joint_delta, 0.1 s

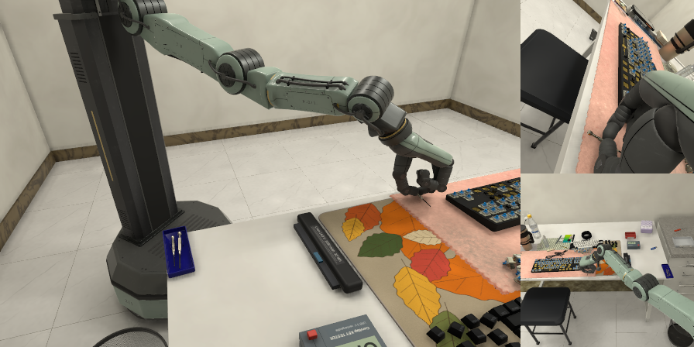R joints 10 66 27 24 -61 -50, 919 -64 12, 11 -8 -99, 85 53 5, 0, tips 22 47 129, 25 64 131, 8 52 81, -13 49 72. Torso joints 412. Camera 935 -765 432, -45 74 -49, 86 50 -4

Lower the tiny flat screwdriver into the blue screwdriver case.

R500500523495478510500t501506497i501493496m500500496r500501497
